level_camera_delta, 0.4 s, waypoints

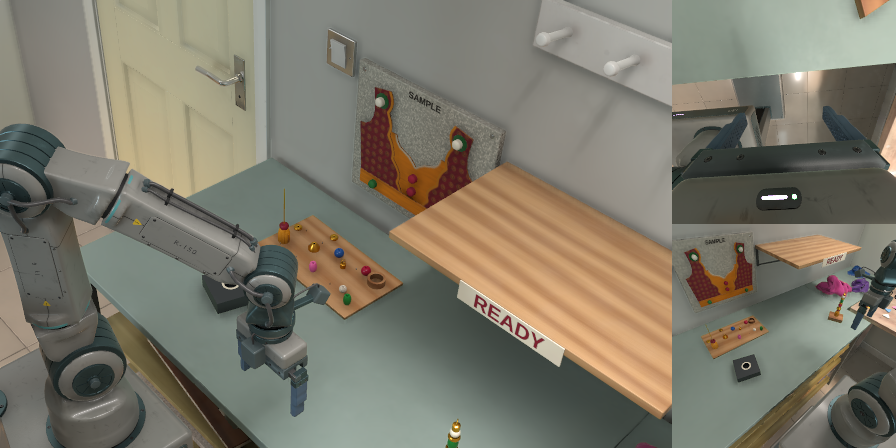R -56 1009 866, 0 100 0, 68 0 -73, 110. Base. Camera 2101, 3 62 78, 100 -4 0

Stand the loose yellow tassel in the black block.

R500500506500500500460 B500500500
